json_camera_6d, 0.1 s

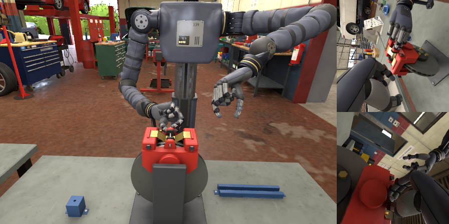R 6 53 615, -2 40 -92, 97 -21 -12, 8, tips 15 35 125, 24 57 126, 6 58 125, -10 40 66, -21 39 59. L 172 5 571, -3 98 -19, 100 2 -1, 20, tips 15 -22 124, 15 -71 126, 6 -43 74, -10 -40 66, -21 -39 60. Base. Camera 568, 2 -92 -40
{"right": {"position": [0.006, 0.053, 0.615], "rotation": [0.242, 0.891, 0.385, 0.970, -0.213, -0.118], "gripper": 0.008, "thumb": [0.015, 0.035, 0.125], "index": [0.024, 0.057, 0.126], "middle": [0.006, 0.058, 0.125], "ring": [-0.010, 0.040, 0.066], "little": [-0.021, 0.039, 0.059]}, "left": {"position": [0.172, 0.005, 0.571], "rotation": [0.006, 0.193, 0.981, 1.000, 0.024, -0.010], "gripper": 0.020, "thumb": [0.015, -0.022, 0.124], "index": [0.015, -0.071, 0.126], "middle": [0.006, -0.043, 0.074], "ring": [-0.010, -0.040, 0.066], "little": [-0.021, -0.039, 0.060]}, "base": [0.000, 0.000, 0.000]}

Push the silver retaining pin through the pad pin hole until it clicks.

{"right": {"position": [0.007, 0.054, 0.614], "rotation": [0.244, 0.890, 0.385, 0.970, -0.214, -0.119], "gripper": 0.004, "thumb": [0.014, 0.034, 0.125], "index": [0.024, 0.052, 0.126], "middle": [0.006, 0.055, 0.125], "ring": [-0.010, 0.041, 0.066], "little": [-0.021, 0.039, 0.059]}, "left": {"position": [0.173, 0.005, 0.571], "rotation": [0.005, 0.193, 0.981, 1.000, 0.025, -0.010], "gripper": 0.020, "thumb": [0.015, -0.022, 0.124], "index": [0.015, -0.071, 0.126], "middle": [0.006, -0.044, 0.074], "ring": [-0.010, -0.040, 0.065], "little": [-0.021, -0.039, 0.060]}, "base": [0.000, 0.000, 0.000]}
